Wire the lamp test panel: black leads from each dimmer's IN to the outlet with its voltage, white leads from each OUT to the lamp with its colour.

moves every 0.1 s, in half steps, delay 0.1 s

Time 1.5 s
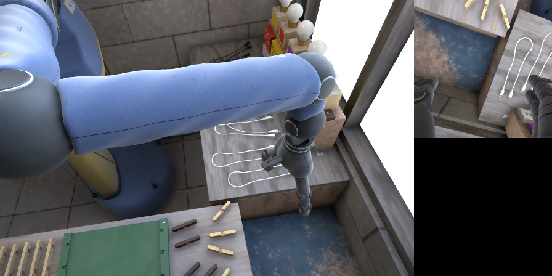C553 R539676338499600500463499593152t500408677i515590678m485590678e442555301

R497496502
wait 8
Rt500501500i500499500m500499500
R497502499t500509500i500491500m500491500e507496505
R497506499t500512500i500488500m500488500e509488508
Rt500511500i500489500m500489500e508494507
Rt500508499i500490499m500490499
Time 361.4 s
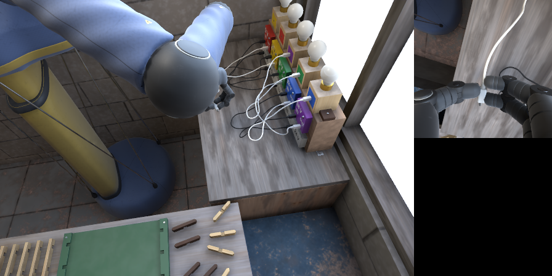C553 R490695431503600494590500543004t500485659i515511659m485513660e483574335

R506434575497444499500
R508440578497442499500
R512444581497442499500e543482563
R516450583499444498500e540482565
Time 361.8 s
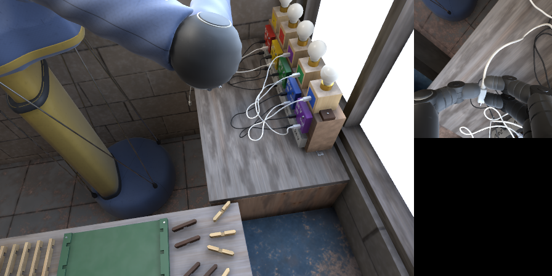C553 R492682447507600494564500577004t500485659i515511659m485513660e493571348

R518456584500444500500e536480562
R521462585500446500500e538464566
R522464587499448498500e543438575
R524466590499450498500e544412585
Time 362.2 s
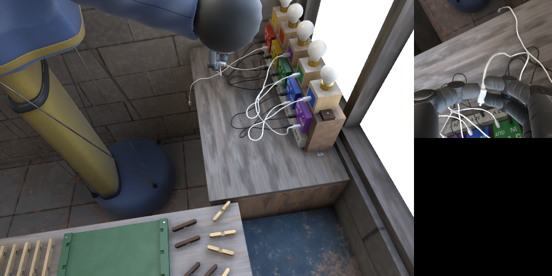C553 R498672467510600497523500597004t500485659i515511659m485513660e505561368

R528468592500452500500e539398588
R531470595502454499500e533394594
R537474596502460499500e523408593
R543478595502470499500e516450581
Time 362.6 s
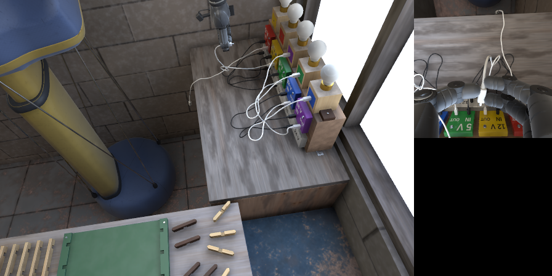C553 R504667485511599500493501600004t500485659i515510659m485513660e512544385

R548484595502480499500e512486574
R556494593502488499500e511502575
R563506586e509512571
R571514579e507518568
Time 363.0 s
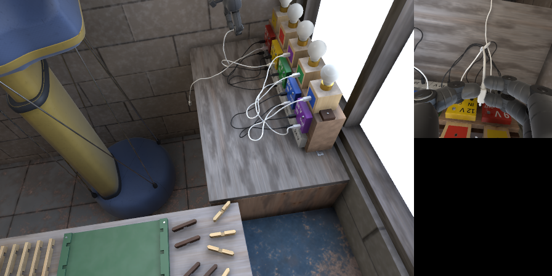C553 R516666505510599502479501598004t500485659i515510659m485513660e515537403

R577520569e504522560
R580522558e502524556
R578522547
R565516532e502532531
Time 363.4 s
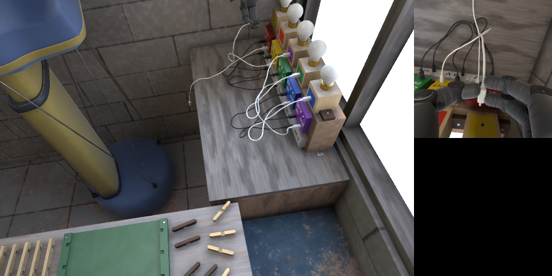C553 R534670519510600501479501598004t500485659i515510659m485513660e516540418

R550510519e502534520
R535504510e503520512
R519504505
R506498503
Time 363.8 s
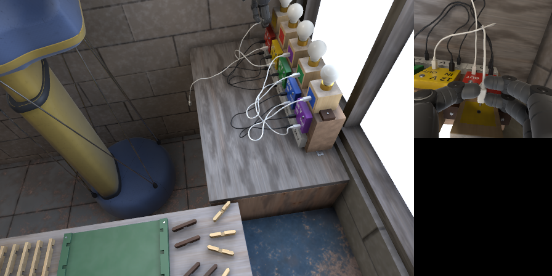C553 R545673523510599502479500598004t500485659i515510659m485513660e516545424

hold
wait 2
R498496501
hold
hold
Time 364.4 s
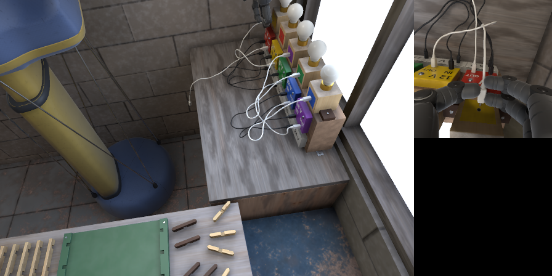C553 R545673523511599502480500598004t500485659i515510659m485513660e516545424

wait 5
R503498501499498498500
R507498500
R508498502
R508496502500498500500
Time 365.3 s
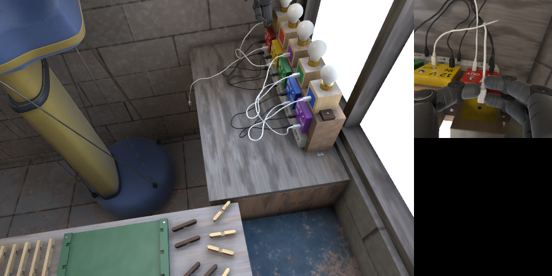C553 R546673523511599502479501598004t500485659i515510659m485513660e516545424

R509496504
R509496504
R504498502
hold
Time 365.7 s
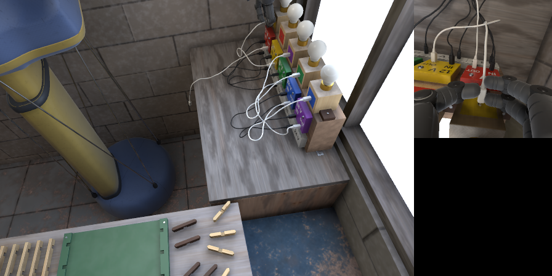C553 R548673524511599502478501597004t500485659i515510659m485513660e516545425

hold
R507496500
R511496503
R515494503
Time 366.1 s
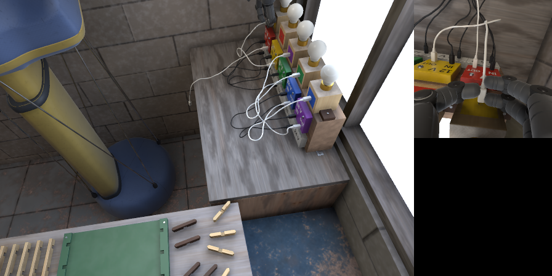C553 R549674524511599502478501597004t500485659i515510659m485513660e516545425

R514494504
R512494505
hold
hold
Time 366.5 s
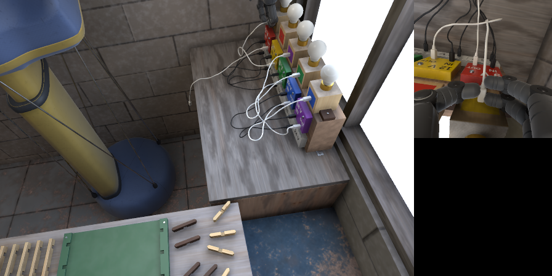C553 R550674524511599502478501597004t500485659i515511659m485512660e516546426

R508494502499500505500
R510492501498500513500
R508494502500500504500
R507496500500500493500
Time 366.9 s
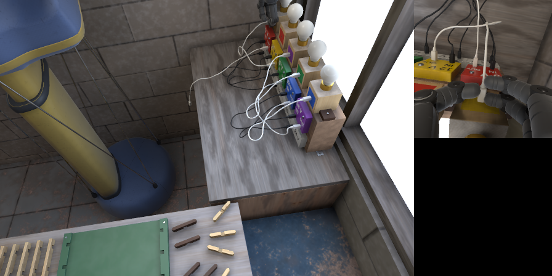C553 R550673524506600501478500597004t500485659i515511659m485512660e516546427

R507498500503500485500
R507500500503500482500
R507498500500500493500
R508496502499500505500
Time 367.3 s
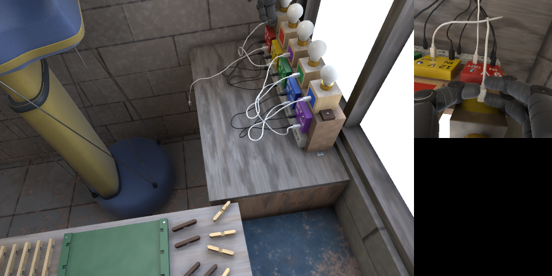C553 R550674524515599503478501597004t500485659i515511658m485513660e516546425

R508494502500500507500
hold
hold
R498496501
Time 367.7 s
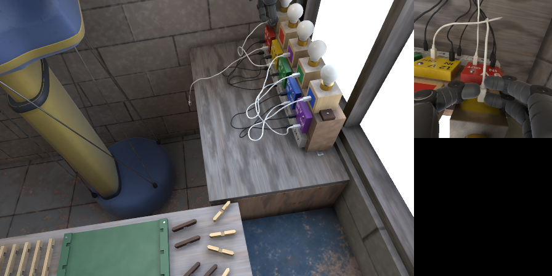C553 R550674524512599502478500597004t500485659i515511658m485513660e516546425

hold
R498498501
hold
R496496500
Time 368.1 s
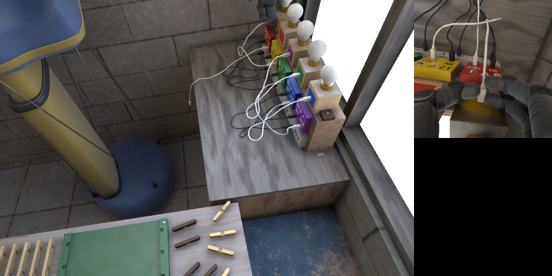C553 R550674524512599502478500597004t500485659i515511658m485513660e516546425

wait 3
Rt500518488i500487493m500484491
Rt500515490i500490495m500487493
Rt500504496i500500499m500498497
Rt500492500i500512501m500510499
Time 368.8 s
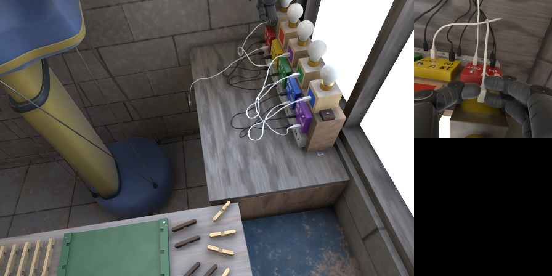C553 R550674524511599502478500597004t500485659i515511658m485513660e516546425

Rt500488502i500515502m500513500
Rt500487502i500515502m500513500
Rt500493500i500507501m500507501
Rt500498499m500502500
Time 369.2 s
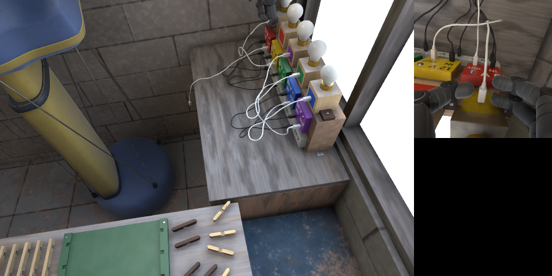C553 R550673524512599502478500597030t500473660i515525660m485525660e516546424

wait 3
R498496501
R501496502
R498494501
R491492501
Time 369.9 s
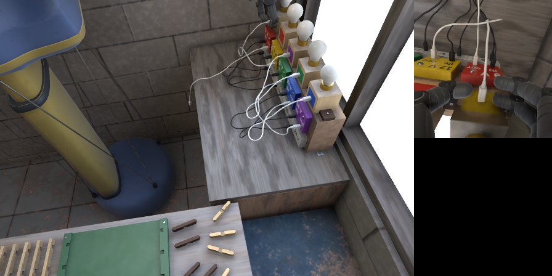C553 R551673524512599502478500597031t500472659i515526660m485526660e516546425

R486482499
R480470498
R465454490498502501500
R443440482498506504500
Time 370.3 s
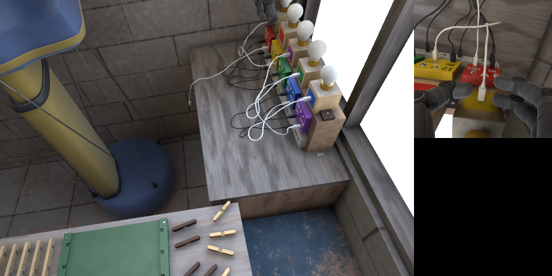C553 R547669523512599502478500598031t500472659i515526660m485526660e516543422

R422446476498512508500e500474468
R404462470498520513500e498464473
R397482465498528520500e498472480
R396500463498536524500e500516461
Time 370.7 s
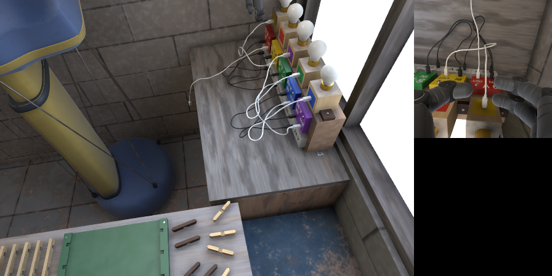C553 R530660517506600501489500599031t500472659i515526660m485526660e516535415

R395514461500542528500
R398522459502546531500
R401524460505548532500
R401528460507552533500e487566408
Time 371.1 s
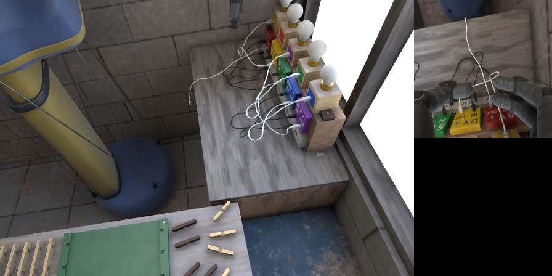C553 R509662509487599503520500598031t500472659i515526660m485526660e515546401

R405530463512552532500e477572391
R406534462514554533500e465578370
R410540460518554531500e451582355
R411544461521556529500e437584347
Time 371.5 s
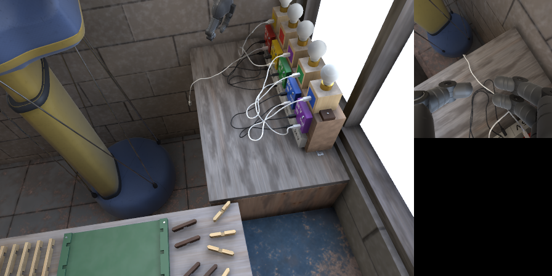C553 R488669502470593520556500583031t500472659i515526660m485526660e508561377

R416544463526556525500e423578346
R419546463527554524500e412572350
R423544466527550519500
R429544469527546515500
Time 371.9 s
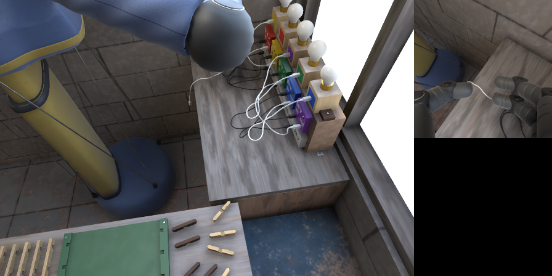C553 R473677495468583544581500559031t500472659i515526660m485526660e496573354

R435542471526544513500
R441540474526540508500
R445540476525538507500
R448542477524538505500
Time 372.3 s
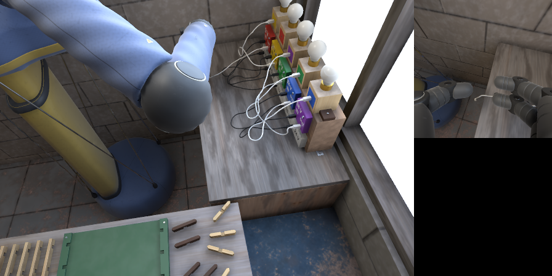C553 R458687490480570569596500528031t500473659i515526660m485526660e473586328

R449542476523536503500e428532442
R450544478522534501500
R451544480522534499500
R454544480522534499500
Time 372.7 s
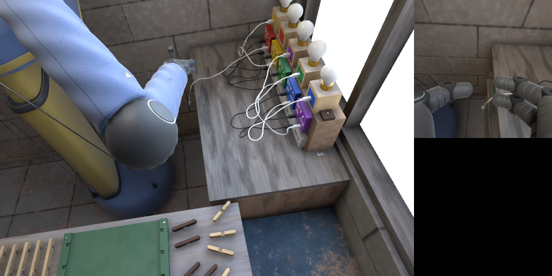C553 R450694487495559580600500506031t500473659i515526660m485526660e463592321

R456548479521532497500
R458552483519532496500
R459556484519534496500
R462562485519534494500e439594519
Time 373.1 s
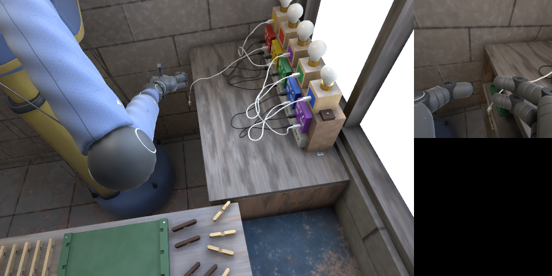C553 R441705483517546587598500480031t500473659i515526660m485526660e448609319

R467570487520536491500e434604529
R469576490520536491500e421614539
R474588492521538488500e408626553
R484598496520540486500e398632568
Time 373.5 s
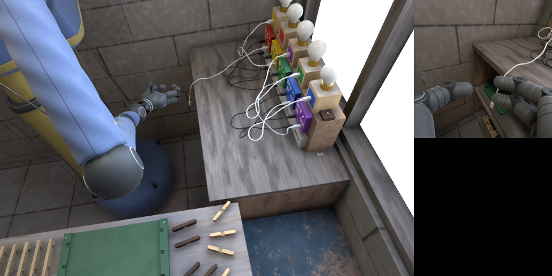C553 R437717481538533586592501460031t500473659i515526660m485526660e437626324

R495608503518540487500e393632582
R508612509515536487500e396620592
R522606518510528490500e419598592
R535596524506518494500e447574584
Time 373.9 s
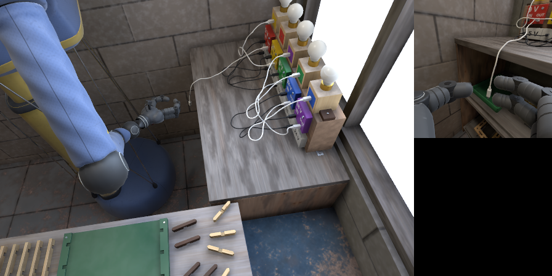C553 R437739481561517577578500438031t500473659i515526660m485526660e417652341

R537574525501510497500e471548563
R531548522e489528541
R517522513e499512519
R505506504498502501500
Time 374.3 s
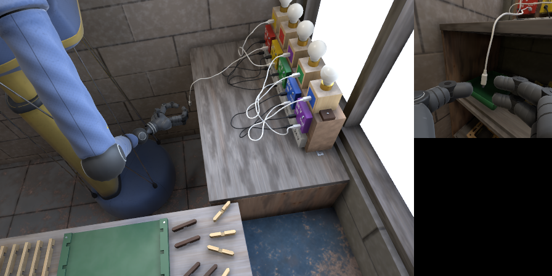C553 R445755486568513572573500432031t500473659i515526660m485526660e410664355

hold
hold
R504496507500498500500t500503500i500498500m500498500
R512494514503494501500t500503499i500499499m500499499
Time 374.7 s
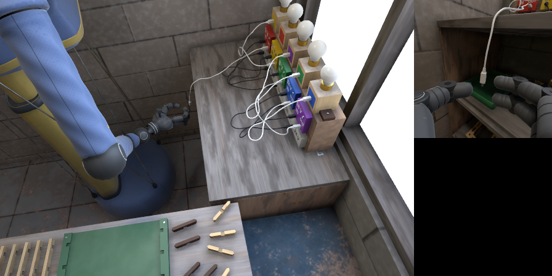C553 R446756486568513572572500431031t500473659i515526660m485526660e410664356

R524490521503492501500t500506498i500496499m500497499
R527490526503490501500t500501500i500499500m500499500
R524492525503492501500t500503499i500497499m500497499
R520494523t500498501i500500501m500499501e525496511
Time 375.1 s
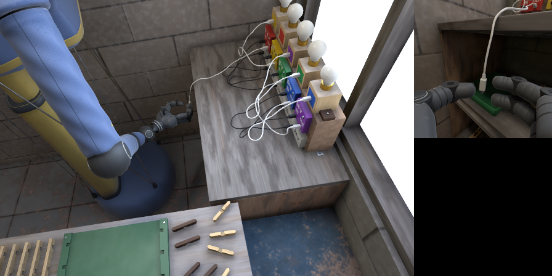C553 R451755491564512576577502436024t500477658i515524660m485524659e416663357

R515496522t500501500i500498500m500498500
R514500520t500498501i500500501m500500501
R511500515500500500500
R508500509
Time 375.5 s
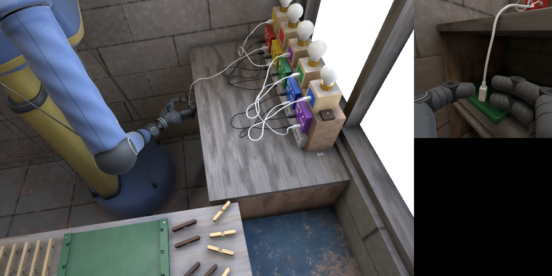C553 R455755495563511577577502436024t500476658i515522660m485522660e418663360

hold
hold
hold
Rt500505500i500495500m500495500
hold
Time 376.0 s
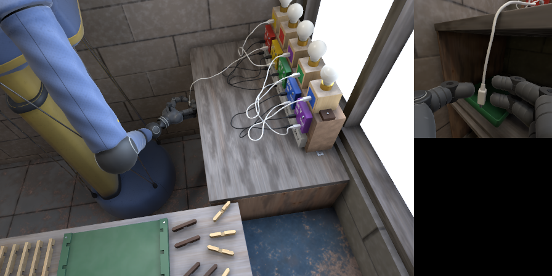C553 R455755496563512577577502436025t500476659i515523660m485523660e419663360

Rt500505500i500495500m500495500
Rt500503500i500495500m500495500
Rt500503500i500495500m500495500
Rt500503500i500495500m500495500
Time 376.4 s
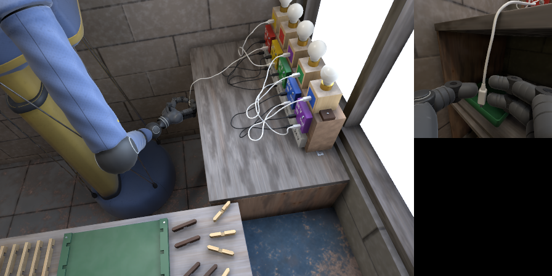C553 R455755496563512577577502436014t500481659i515517660m485517660e419663360

Rt500504500i500495500m500495500
Rt500499500i500495500m500500499
Ri500494499m500500499
Ri500494499
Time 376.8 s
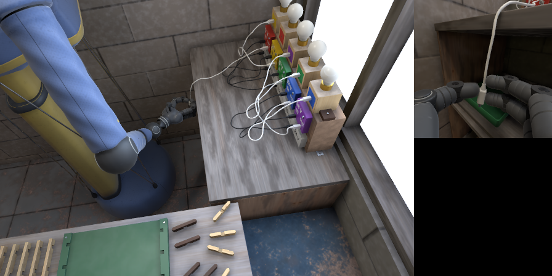C553 R455755496563512577577502436009t500482659i515512661m485514661e419663360

Ri500494499
Ri500494499
Rt500502500i500497499
Rt500509496i500494496m500494497
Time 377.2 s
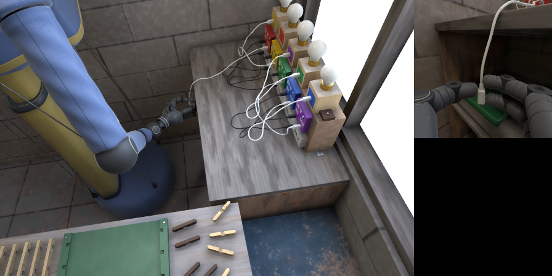C553 R455755496563512577577502436008t500481659i515507661m485514660e419663360

Rt500515491i500489492m500489494
Rt500520488i500485489m500484491
Ri500485490m500485492
hold
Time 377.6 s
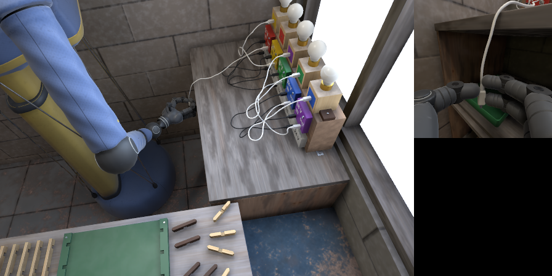C553 R455755496563512577577502436003t500485657i515507660m485513659e419663360

hold
hold
Rm500485492
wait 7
R491492496
R482484492
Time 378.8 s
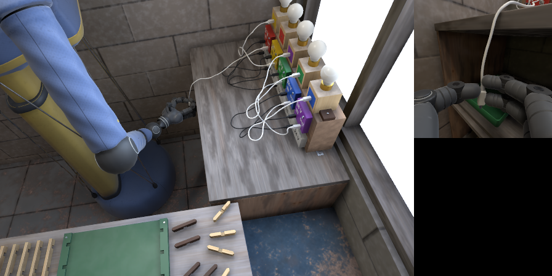C553 R455755496563512577577502436003t500485657i515507660m485513660e419663360

R469466483
R461448476500498500500e509472456
R459428473497490502500e530450436
R466412473493484504500e551428420
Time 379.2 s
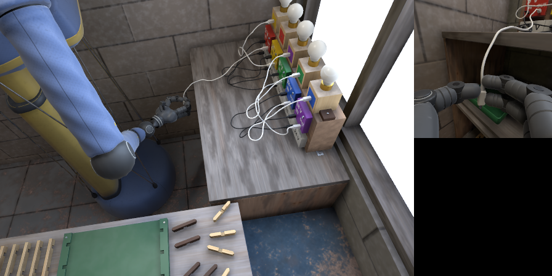C553 R448747491562513578578502437003t500485657i515507660m485513660e419660354

R479406475488476507500e575402411
R490408478483468510500e592382410
R504412479480462509500e597366416
R514418480480460509500e583360420
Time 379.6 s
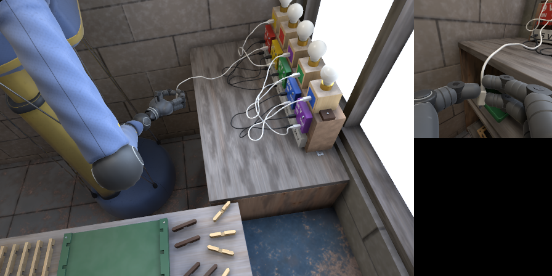C553 R444726486543527586589501455003t500485657i515507660m485513660e437635332

R521424481479458507500e572360429
R526434481478460506500e566370446
R531440482477462504500
R535444485477462504500
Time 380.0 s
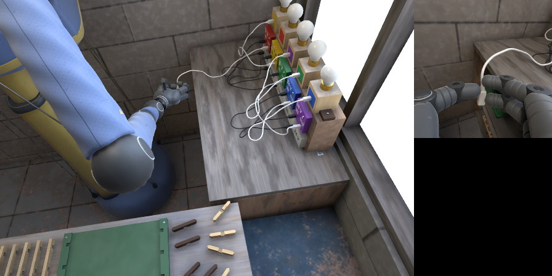C553 R448713482520541589597500478003t500485657i515507660m485513660e448614322

R539448484478460501500
R542452485477460500500
R543452487476462498500
R542456489476462498500
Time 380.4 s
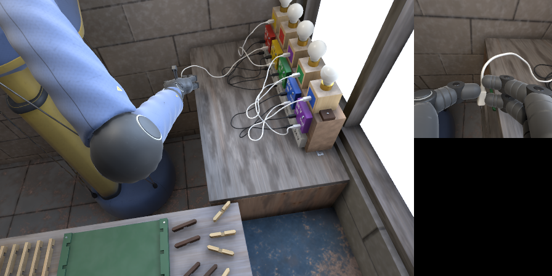C553 R455703478497555583600499505003t500485657i515507660m485513660e457594318

R545456490475460496500
R548456495475458493500e561448534
R554454497473456490500
R556452498471454486500
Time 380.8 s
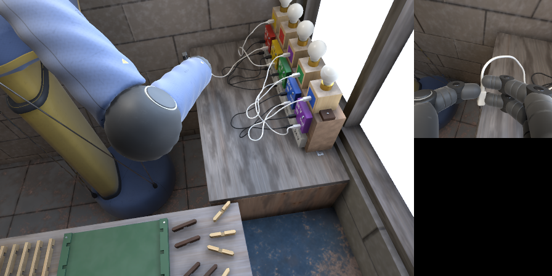C553 R464695475478569569594497533003t500485657i515507660m485513660e467582321

R562452499470452485500
R566450503470448480500
R570450506473446476500
R572450509475444473500e584444602
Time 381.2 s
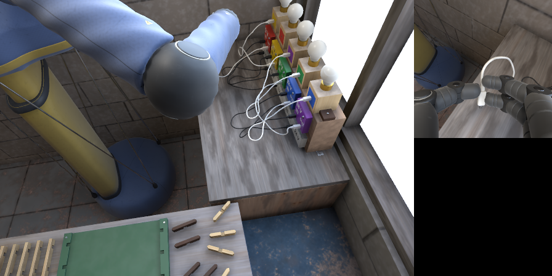C553 R477686474468584544576495565003t500485657i515507660m485513660e483574335

R574454513476444470500
R577456518479444468500
R576462521484446468500
R579464526487448466500
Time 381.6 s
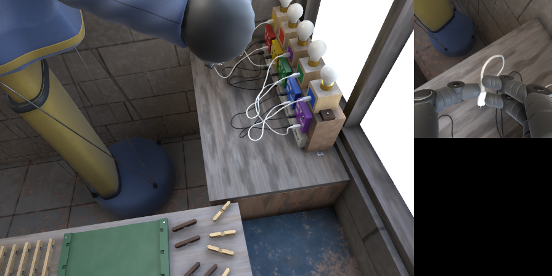C553 R493678475474595520543493590003t500485657i515507660m485513660e498563354

R581468532490450467500e540456581
R584472537493452467500e532460567
R586478541498456469500e523470556
R587484542500460472500e518476547
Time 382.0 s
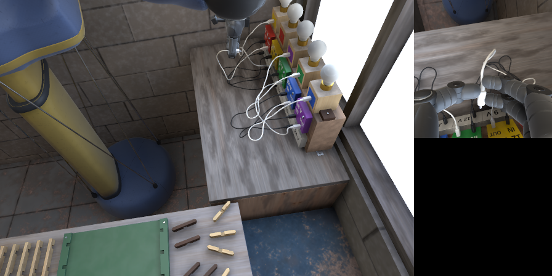C553 R511673481492599509507491599003t500485657i515507660m485513660e507554370

R593484546501468478500
R596488546502478483500
R595492545503488489500
R588500537501494495500
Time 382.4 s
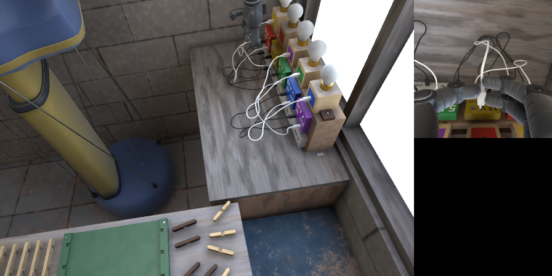C553 R532671490503599510484491598003t500485657i515507660m485513660e510551380

R573504527e511504542
R557504518e507502533
R535502512e505500520
R519502505e503506512
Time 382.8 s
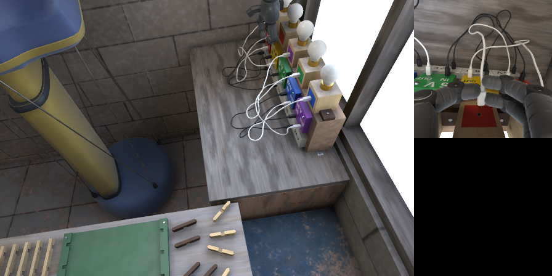C553 R547673495504599510483491598003t500485657i515507660m485513660e513551389

R506498503
hold
hold
hold
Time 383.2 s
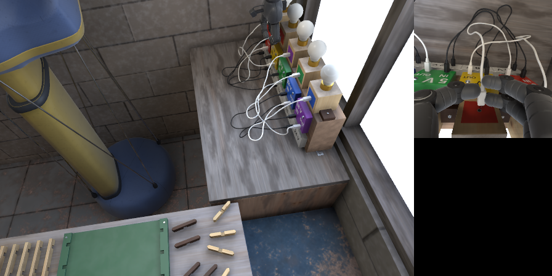C553 R548673495505599510483491598003t500485657i515507660m485513660e513551390

hold
hold
hold
hold
